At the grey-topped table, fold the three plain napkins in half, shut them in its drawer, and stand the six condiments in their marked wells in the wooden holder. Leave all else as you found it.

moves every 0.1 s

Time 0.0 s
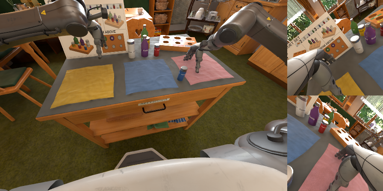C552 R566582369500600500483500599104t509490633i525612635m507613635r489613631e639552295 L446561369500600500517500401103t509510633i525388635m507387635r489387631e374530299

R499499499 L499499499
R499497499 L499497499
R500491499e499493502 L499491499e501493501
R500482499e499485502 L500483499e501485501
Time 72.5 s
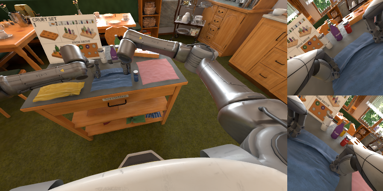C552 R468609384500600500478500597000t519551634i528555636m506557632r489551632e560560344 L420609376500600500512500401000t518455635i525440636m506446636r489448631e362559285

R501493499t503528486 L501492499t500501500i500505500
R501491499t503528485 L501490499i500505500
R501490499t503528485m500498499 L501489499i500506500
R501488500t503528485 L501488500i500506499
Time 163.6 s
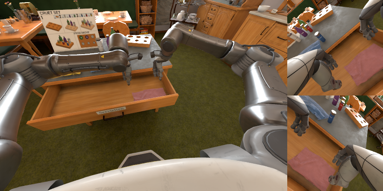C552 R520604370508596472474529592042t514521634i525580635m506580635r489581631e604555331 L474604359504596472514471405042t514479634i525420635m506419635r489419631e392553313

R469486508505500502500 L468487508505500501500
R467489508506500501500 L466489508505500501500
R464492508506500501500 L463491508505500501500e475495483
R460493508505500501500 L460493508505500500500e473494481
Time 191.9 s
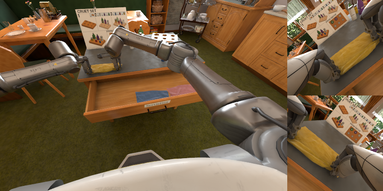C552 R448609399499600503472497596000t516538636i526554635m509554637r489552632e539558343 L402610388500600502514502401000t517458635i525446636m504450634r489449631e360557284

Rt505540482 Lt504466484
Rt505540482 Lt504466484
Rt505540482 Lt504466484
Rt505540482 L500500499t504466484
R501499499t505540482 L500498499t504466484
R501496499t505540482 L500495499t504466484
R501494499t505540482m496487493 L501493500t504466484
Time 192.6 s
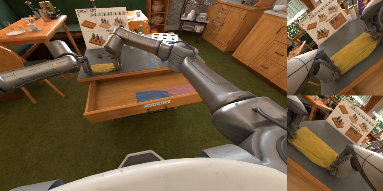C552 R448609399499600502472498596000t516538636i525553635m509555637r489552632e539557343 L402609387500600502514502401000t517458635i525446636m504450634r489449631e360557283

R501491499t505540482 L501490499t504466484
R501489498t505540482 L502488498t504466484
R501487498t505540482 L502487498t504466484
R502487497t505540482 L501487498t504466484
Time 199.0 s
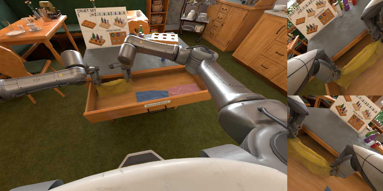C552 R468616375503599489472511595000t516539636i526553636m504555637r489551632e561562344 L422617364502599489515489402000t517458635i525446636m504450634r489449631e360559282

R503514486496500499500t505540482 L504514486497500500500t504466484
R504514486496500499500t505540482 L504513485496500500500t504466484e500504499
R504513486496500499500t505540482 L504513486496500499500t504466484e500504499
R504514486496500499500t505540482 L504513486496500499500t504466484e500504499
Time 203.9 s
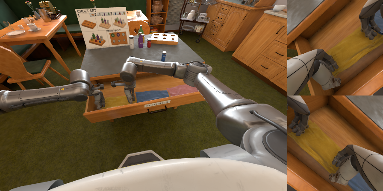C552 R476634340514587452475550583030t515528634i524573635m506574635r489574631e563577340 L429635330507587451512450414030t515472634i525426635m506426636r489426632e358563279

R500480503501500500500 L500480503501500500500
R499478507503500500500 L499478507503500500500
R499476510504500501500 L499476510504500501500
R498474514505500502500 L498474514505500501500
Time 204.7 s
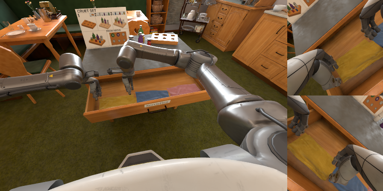C552 R474617349512591461475541588030t515528634i524573635m506574635r489574631e562566343 L428618338506591460513460410030t515472634i525426635m506426636r489426632e357554280

hold
hold
hold
R503514496502500501500 L503514505502500500500
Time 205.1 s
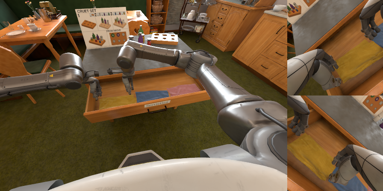C552 R475618349512591461475541588030t515528634i524573635m506574635r489574631e562566343 L428618338506591460513460410030t515472634i525426635m506426636r489426632e358554280

R506529494504500502500 L506529510504500501500e507520508
R507536494505500502500 L507536512505500501500e508524508
R507532495504500501500 L507531512505500501500
R505526495503500501500 L506526508504500500500
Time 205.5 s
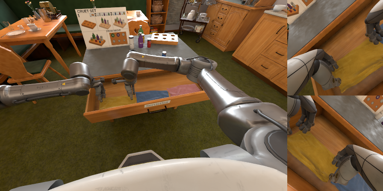C552 R477631347510594466474535590030t515528634i524573635m506574635r489574631e566573341 L430630343505594465513465407030t515472634i525426635m506426636r489426632e360562282

R504520495503500501500 L504522505503500500500
R503516496 L503517503503500501500
R502512498502500501500 L502512501
R502510498 L502510500
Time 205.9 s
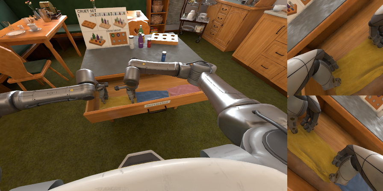C552 R477638346509595469473532591030t515528634i524573635m506574635r489574631e567576340 L431638345504595468514468406030t515472634i525426635m506426636r489426632e362568283

R502508498 L501509500501500500500
R501506498501500500500 L501506500
R500503499 L501503500
L501501499
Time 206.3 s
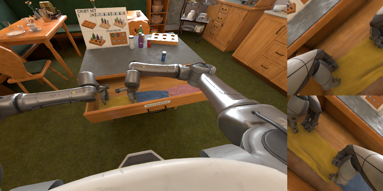C552 R478641346509595470473531591030t515528634i524573635m506574635r489574631e568578339 L431641346504595469513469406030t515472634i525426635m506426636r489426632e362570283

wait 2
R501499499
hold
R501500499
hold
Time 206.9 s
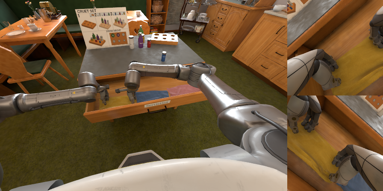C552 R478641346509595470473531591030t515528634i524573635m506574635r489574631e568578339 L431641346504595469514469406030t515472634i525426635m506426636r489426632e362571283

R500500500 L501500499
R500500501 L500500499
R499500501
R499499502 L499499499
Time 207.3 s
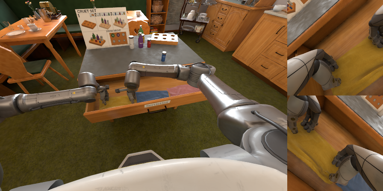C552 R477642346509595470473531591030t515528634i524573635m506574635r489574631e567578339 L431642346504595469514469406030t515472634i525426635m506426636r489426632e362571283

R498499503 L498499499
R497499505e497505499 L498499498
R496499506e496505499 L497499498
R496499506e495502500 L497499498
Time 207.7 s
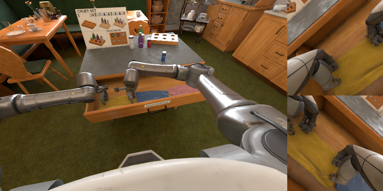C552 R476642349509595470473531591030t515528634i524573635m506574635r489574631e566579339 L430641345504595469514469406030t515472634i525426635m506426636r489426632e361570282

R495499507 L496498498
R495499507 L496499498
R494499508 L496499498
R494499509 L496499498
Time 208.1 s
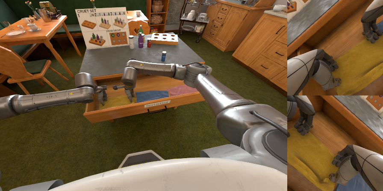C552 R473641352509595470473531591030t515528634i524573635m506574635r489574631e563578340 L428641345504595469513469406030t515472634i525426635m506426636r489426632e360570280

hold
R499499502 L499499499
hold
hold
R506499492 L504499500
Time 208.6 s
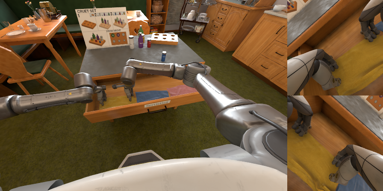C552 R472641353509595470473531591030t515528634i524573635m506574635r489574631e562578340 L427641344504595469514469406030t515472634i525426635m506426636r489426632e360570280

R511499486 L508499502
R513499484 L510498502
R511499486 L508498502
R507499489 L506499501501500500500
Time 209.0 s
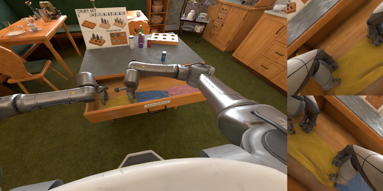C552 R477641347509595471473531591030t515528634i524573635m506574635r489574631e566578339 L430641346504595469514469406030t515472634i525426635m506426636r489426632e361570282

R505499493 L504500500
R503500496 L503500499
R502501497 L502500499
R501502498 L502501500
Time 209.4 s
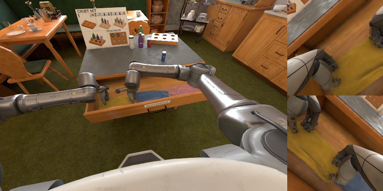C552 R478642346509595471473531591030t515528634i524573635m506574635r489574631e568579339 L431642346504595470514469406030t515472634i525426635m506426636r489426632e362571282

R501502499 L501502500
hold
R501501499 L501500499
Ri501501500 L501500499
Ri501502500
hold
R499501501 L499500499
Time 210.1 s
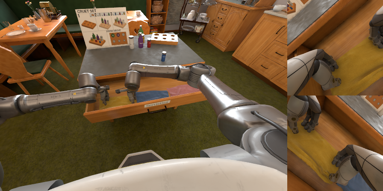C552 R478642346509595471473531591029t515528634i525572635m506574635r489574631e568579339 L431642346504595470514470406030t515472634i525426635m506426636r489426632e362572282

R498501503 L498500498
R497500504i500503501 L498500498
R497500505 L497500498m500500499
R496500505i500504502
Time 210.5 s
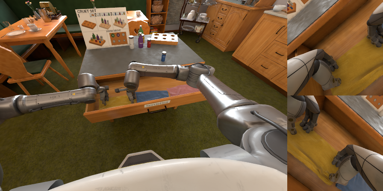C552 R476642348509595471473531591029t515528634i525572635m506573635r489574631e566579340 L430642346505595470514470406029t515472634i525427635m506426635r489426632e361572282

R497500505 L497499498
R497500505i501505501
R497501505i501506501 L498499499m500500501
R497501505 L498500499i499500501
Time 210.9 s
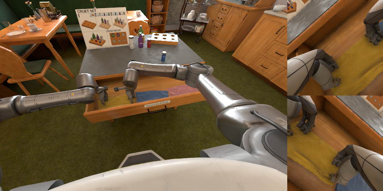C552 R475642350509595470473531591029t515528634i525572635m506574635r489574631e565578340 L429642345505595470514470406030t515472634i525427635m506426635r489426632e361571281

R497501505i501507501 L497500499
R497501505 L497500498
R496501505i501507501 L498500498i500498500
R497501505i501507501 L498500498
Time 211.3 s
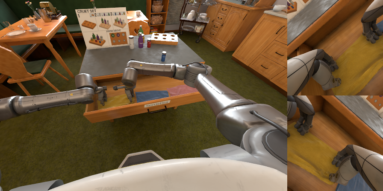C552 R473642352509595470473531591029t515528634i525572635m506574635r489574631e563578340 L428642345505595470513470406029t515472634i524428636m506426636r489426632e360571280

R497501504i501507501 L498500499
R499501503 Li501498500
Ri501507501
hold
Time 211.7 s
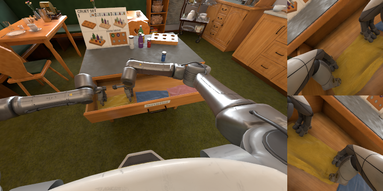C552 R472642353509595471473531591030t515528634i525574635m506574635r489574631e562578340 L427642345505595470514470406029t515472634i525427635m506426636r489426632e360571279

hold
R502501498t499497500i501511501m500503500r500504500 L501498499
R502500496501500500500t499493500i500515501m500507500r500507500 L501496499i500498500
R502500496502500501500i500516501 L501494500
R502501496503500501500i500514500 L501493500i500501500e501493504
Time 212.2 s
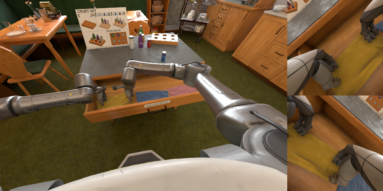C552 R472642352508596472473529592042t514522634i525580635m506580635r489580631e563578340 L427641345505595470514469406030t515472634i525425635m506426636r489426632e360570280

R503502496504500501500i501511500 L501492500
R503502497504500501500 L502491500
R503502497505501501500i501507501 L502491499
R502503497507501502500i501504501 L502490499
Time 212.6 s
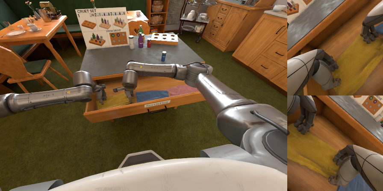C552 R473642352506597478472522593047t514521634i525586635m506581635r489581631e564578340 L428638345505595470514470406029t515472634i525426635m506426636r489426632e359567280

R502503497509500502500e504507497 L501489499
R502504497510500503500i500501500 L502488499501500500500
R502504497510500503500i500499500 L502487499
R502504497509500502500 L501486499
